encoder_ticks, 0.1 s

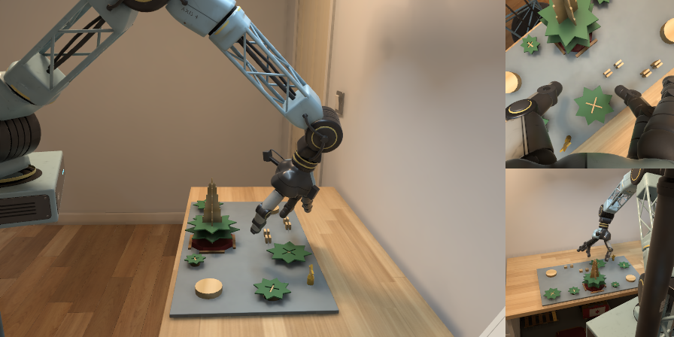R joints 36 46 19 92 3 65 -52, 671 -178 114, -23 38 -90, 86 51 0, 96, tips 0 -62 176, 30 123 158, 0 57 178, -30 124 158. Torso joints 553. Camera 265 -1040 529, 36 89 -29, 93 -37 3
2453,2566,2261,3090,2088,2791,1453,96,0,-62,176,30,123,158,0,57,178,-30,124,158,553

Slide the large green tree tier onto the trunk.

2440,2626,2258,2989,2042,2845,1400,97,0,-60,176,30,124,157,0,59,178,-30,125,156,553
